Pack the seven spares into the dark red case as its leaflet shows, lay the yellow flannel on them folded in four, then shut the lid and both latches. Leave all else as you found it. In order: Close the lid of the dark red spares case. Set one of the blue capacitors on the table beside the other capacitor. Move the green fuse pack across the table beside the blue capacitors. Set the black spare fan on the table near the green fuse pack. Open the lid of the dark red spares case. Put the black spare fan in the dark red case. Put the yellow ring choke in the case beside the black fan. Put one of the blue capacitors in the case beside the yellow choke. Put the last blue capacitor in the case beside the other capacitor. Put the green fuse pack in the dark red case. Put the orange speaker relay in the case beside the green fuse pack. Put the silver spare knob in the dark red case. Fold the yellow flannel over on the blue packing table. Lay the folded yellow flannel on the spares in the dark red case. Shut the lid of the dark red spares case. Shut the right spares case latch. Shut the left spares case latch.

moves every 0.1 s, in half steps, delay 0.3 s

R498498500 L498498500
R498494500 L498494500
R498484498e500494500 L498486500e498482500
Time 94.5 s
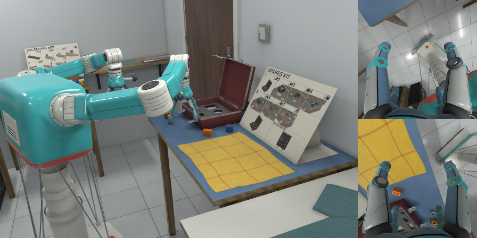C522 R495623550500600501434499575126t500427623i572500623m500572623r428500623e476581481 L421620602501600500566499425126t500573623i573500623m500427623r427500623e377584658

R498472498e500484500 L498474498e496466499
R498464500e500474500 L498462498e494456497
R498456500e500466500 L498454498e494448497
R498448498e498462502 L498448500e494442499
R498448498e500466502 L498450500e494448497
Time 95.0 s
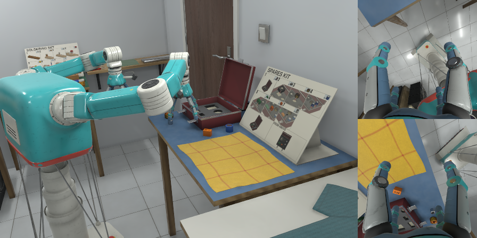C522 R495620549500600501434499575126t500427623i572500623m500572623r428500623e476579481 L421618602501600500566499425126t500573623i573500623m500427623r427500623e377581658

R498452500e500466502 L498452500e494452497
R500458500e500464500 L498458498e496456497
R498456500e498462500 L498456498e496456497
R498456500e498464500 L500458498e496458497
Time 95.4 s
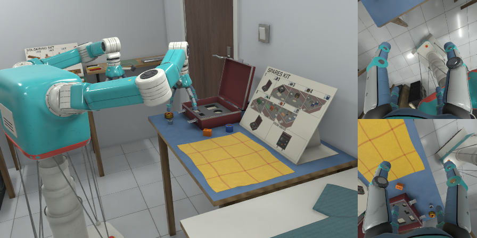C522 R495609549500600501434499575126t500427623i572500623m500572623r428500623e476571481 L421607602501600500566499425126t500573623i573500623m500427623r427500623e375569657

R498464500e500470500 L500464500e496462499
R498462500e500468500 L498462500e496460499
R500458498e498462500 L498456500e496456499
R500458498e498464500 L498458500e498458498
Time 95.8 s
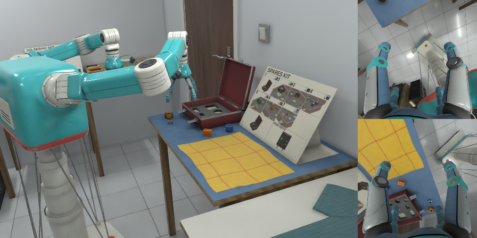C522 R495600549500600501434499575126t500427623i572500623m500572623r428500623e476563482 L421598602501600500566499425126t500573623i573500623m500427623r427500623e374559656

R498462498e500466500 L498462498e498460500
R498458500e500462500 L498458498e498456498
R498454500e500460500 L498454500e496452499
R498454500e500460500 L498454500e496454499
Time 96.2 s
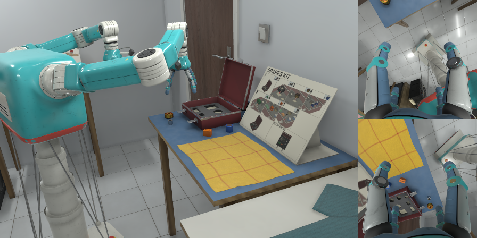C522 R495592549500600501434499575126t500427623i572500623m500572623r428500623e476555482 L421590602501600500566499425126t500573623i573500623m500427623r427500623e373550656

R498456500e500462500 L498456500e498456498
R498456500e500462500 L500456498e498454498
R498456498e500462500 L500456498e498454500
R498464498e500464498 L498462498e498458500
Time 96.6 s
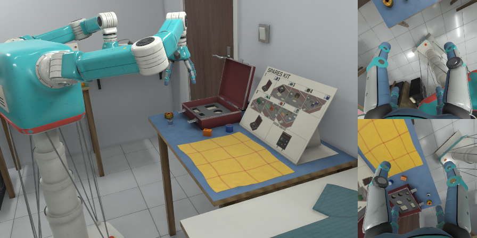C522 R495583550500600501434499575126t500427623i572500623m500572623r428500623e475547482 L421581602501600500566499425126t500573623i573500623m500427623r427500623e373540656

R498474500e500472500 L498474500e498468502
R498486500 L498486500e498480502
hold
R500496498
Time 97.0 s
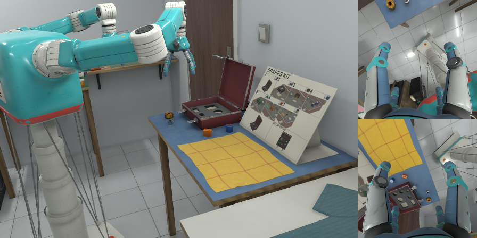C522 R495574549500600501434499575126t500427623i572500623m500572623r428500623e475538482 L421572602501600500566499425126t500573623i573500623m500427623r427500623e373530656

hold
hold
hold
B500500498
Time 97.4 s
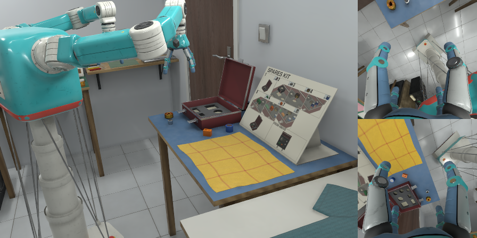C522 R495573550500600500434499575126t500427623i572500623m500572623r428500623e475536482 L421571602501600500566499425126t500573623i573500623m500427623r427500623e372527656

B500500492
B499500481
B499500470
R495494493 B499499462
R499496496 B498497455
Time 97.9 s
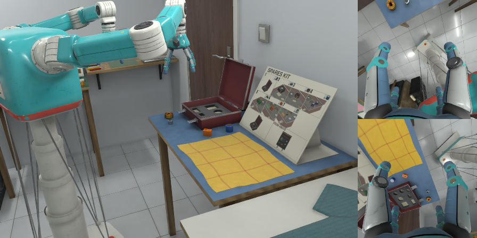C522 R495573549500600500434499575126t500427623i572500623m500572623r428500623e475536481 L422571602501600500565499424126t500573623i573500623m500427623r427500623e373527656

L502498500 B498496447
B498495439
R500498498 L500498498 B497493433
R498498498 L500498498 B497491429
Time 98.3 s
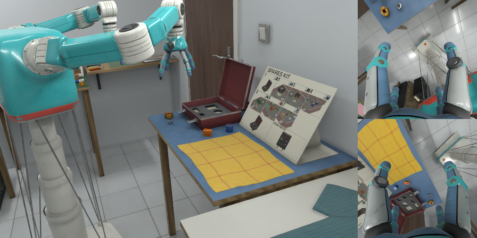C522 R492573534500600501442499582126t500427623i572500623m500572623r428500623e465536469 L425570594501600500557499418126t500573623i573500623m500427623r427500623e382527653

B497488424
B497486422
R500498498 B496483421
B496481422
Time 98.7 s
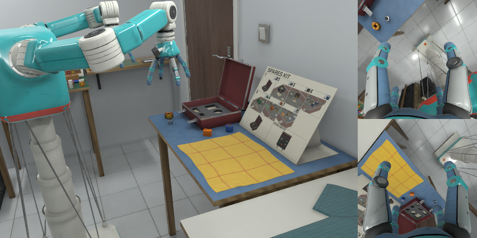C522 R484573507500600501459499591126t500427623i572500623m500572623r428500623e445536449 L430571580501600500540499408126t500573623i573500623m500427623r427500623e399527646

B496478420
L499498498 B497475420
R502498499 B498472423
B499470426
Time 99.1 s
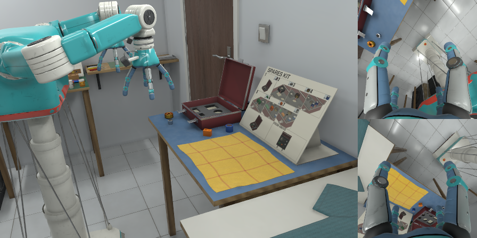C522 R469573479500600501481499598126t500427623i572500623m500572623r428500623e417536431 L433571562501600500518499402126t500573623i573500623m500427623r427500623e418527633

B500468431
B501466436
B503463445
B504462458
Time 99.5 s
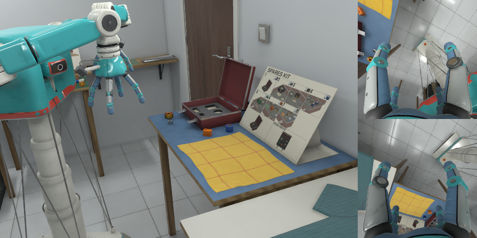C522 R448573456500600501503499600126t500427623i572500623m500572623r428500623e387536420 L431571545501600499496499400126t500573623i573500623m500427623r427500623e432527617

B504460476
R504498504 B503458491
L500496506 B502458488
B503458489
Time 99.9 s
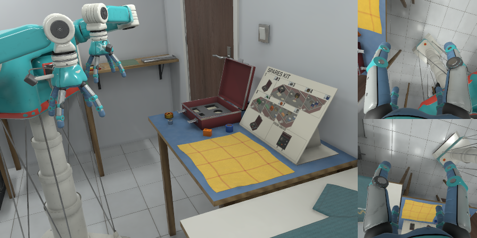C522 R426573438500600501523499597126t500427623i572500623m500572623r428500623e359536416 L427571529501600499476500403126t500573623i573500623m500427623r427500623e443527600

B507457489
B517456489
R506500500 B529456486
B540456476
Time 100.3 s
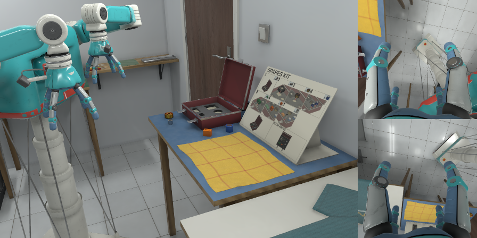C522 R423573436500600501526499596126t500427623i572500623m500572623r428500623e356536416 L427571527500600499473499404126t500573623i573500623m500427623r427500623e445527597

B550456465
R498498499 B557455456
L502500497 B562454451
B566454447
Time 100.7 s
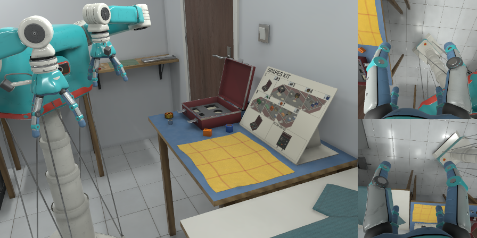C522 R420573425500600501537499593126t500427623i572500623m500572623r428500623e351536412 L434571515500600499463499407126t500573623i573500623m500427623r427500623e459527583

B566452447
B563452451
B558450460
B549449471
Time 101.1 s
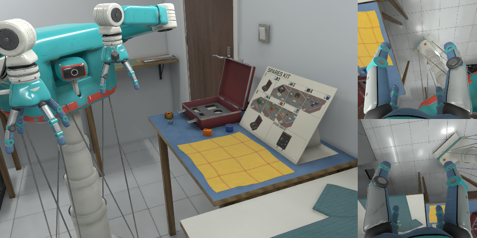C522 R417573404501600500555499584126t500427623i572500623m500572623r428500623e347536405 L448571489500600499445499417126t500573623i573500623m500427623r427500623e487527550

B539448481
B528447494
B515446509
R497494505 B505445521
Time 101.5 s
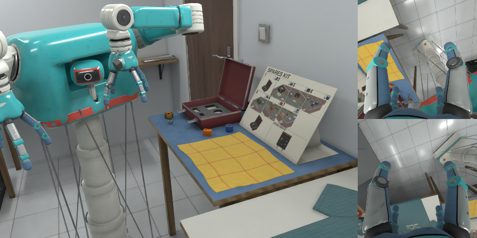C522 R411573385500600501570499572126t500427623i572500623m500572623r428500623e342536400 L459571462500600499430499429126t500573623i573500623m500427623r427500623e508527515

B502445532
R502496502 L499496504 B503445537
B505446545
R502500498 B507447560
